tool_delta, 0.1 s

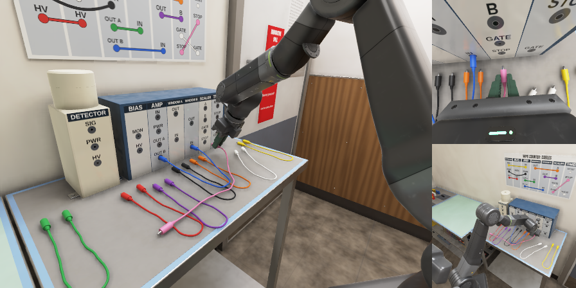R 15 295 765, -38 87 33, 66 0 75, 12. Base. Camera 345, 1 36 93, 100 -3 0

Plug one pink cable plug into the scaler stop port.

R511499507500500500488 B500500500
